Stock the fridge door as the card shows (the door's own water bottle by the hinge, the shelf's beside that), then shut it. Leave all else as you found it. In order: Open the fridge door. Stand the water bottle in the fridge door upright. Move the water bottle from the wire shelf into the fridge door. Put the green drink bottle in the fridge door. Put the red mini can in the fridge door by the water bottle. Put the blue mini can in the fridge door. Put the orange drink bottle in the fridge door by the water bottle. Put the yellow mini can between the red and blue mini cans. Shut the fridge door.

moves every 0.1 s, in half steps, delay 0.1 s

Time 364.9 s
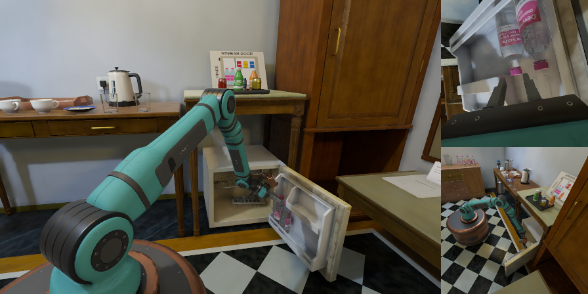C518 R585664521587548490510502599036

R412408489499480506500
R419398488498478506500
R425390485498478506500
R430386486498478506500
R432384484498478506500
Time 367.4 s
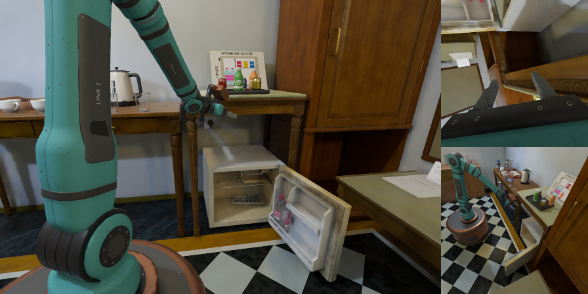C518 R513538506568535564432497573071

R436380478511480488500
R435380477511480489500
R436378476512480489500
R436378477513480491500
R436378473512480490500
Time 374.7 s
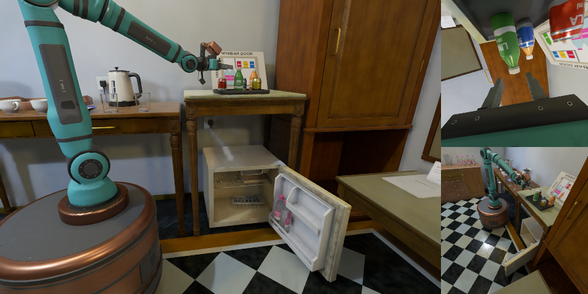C518 R517487550587509549450500587049

R546502524
R545502526
R542502524
R538502522
R534500517
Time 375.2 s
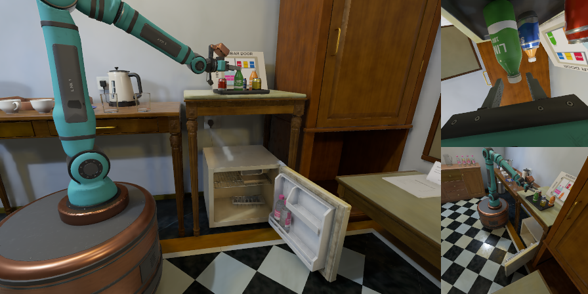C518 R528488556587508549451501587049

R525498512
R514498508
hold
hold
R498498499
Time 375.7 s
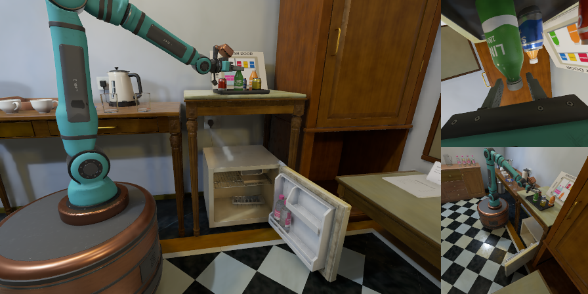C518 R531488558587508549451501587049

R498498499500500500478
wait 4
R498498499500500500496
hold
hold
R495486497
R491472492
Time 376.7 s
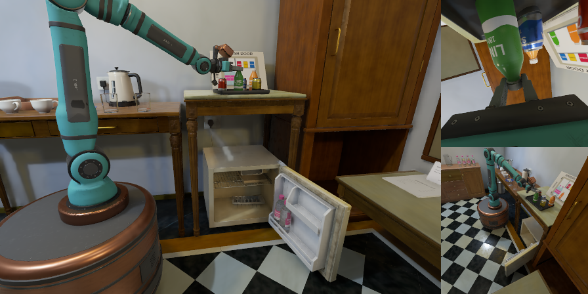C518 R531488558587508549451501587029

R479454484
R469444473500504500500
R466442458502508501500
R467446445501512503500
R479460430499518502500
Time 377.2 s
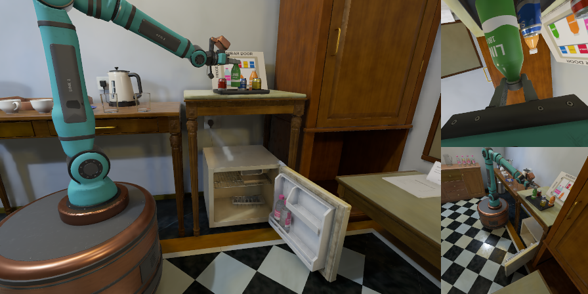C518 R526478551589509545454500589029

R491474417496524503500
R507492403496532503500
R519506391495536502500
R527522378495540502500
R533536372495542503500
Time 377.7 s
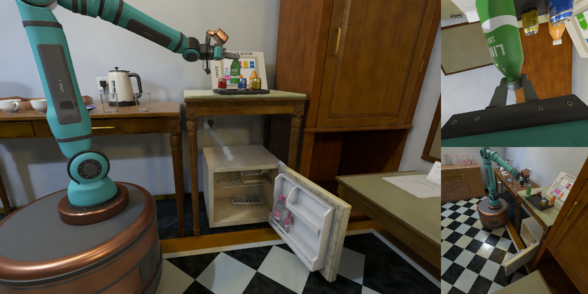C518 R527477530596512524475502597029

R534552375495540503500
R537564381496536501500
R537576390498530500500
R536584399500524498500
R535594409502514498500
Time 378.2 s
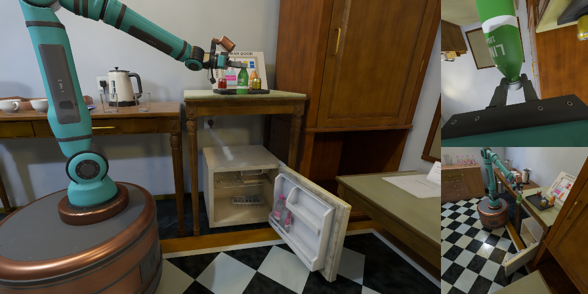C518 R534489507599513501498504600029

R536598422502506496500
R533598435504498496500
R531596449504490496500
R529592459502484496500
R528590464500482498500
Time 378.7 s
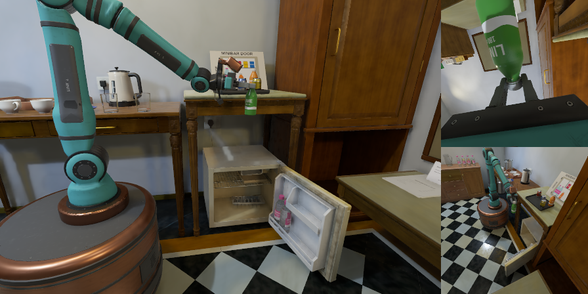C518 R543512491599510502497502600029

R527590469500480498500
R526594469500478500500
R526602472500474500500
R526610471500474500500
R527616470502474502500
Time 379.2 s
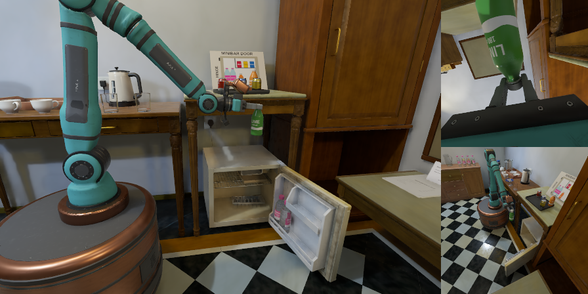C518 R549535484598510520480502598029

R527620469502474502500
R526622467501476502500
R526622468499478502500
R528622467500482500500
R529620468500484500500
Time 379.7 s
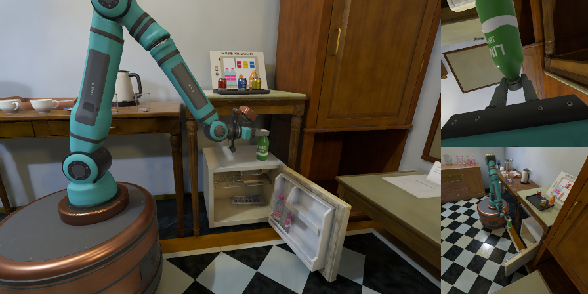C518 R555559478593511535464501593029

R530622469500488500500
R528622469500490500500
R529622469501492498500
R531622470
R532622471502496496500
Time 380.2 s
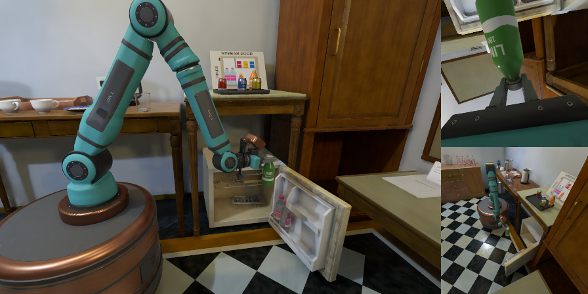C518 R563590470589510544456500590029

R532622471
R532622471499500497500
R532622471499504497500
R534622472501506498500
R536622473501506498500
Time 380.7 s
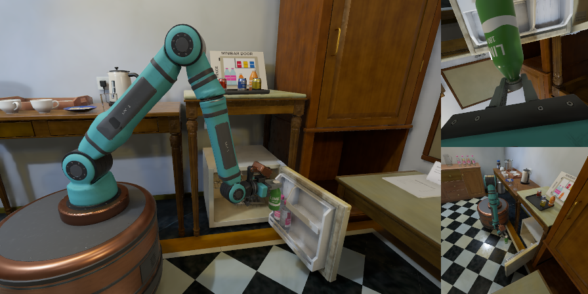C518 R570618464590508543457501590029

R536622471501508498500
R538622471501508498500
R539620472502510496500
R542618475502510495500
R544614478504510491500
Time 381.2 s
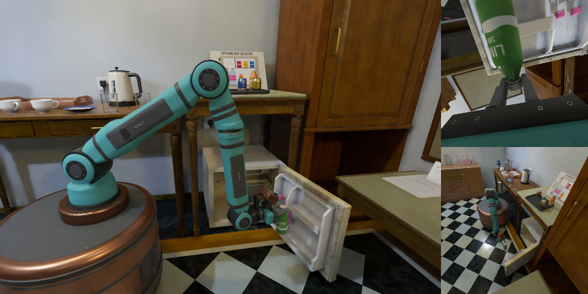C518 R578642459592507538461501592029

R543608479505510489500
R537592482504508489500
R529570485504506491500
R516538491502504494500
hold
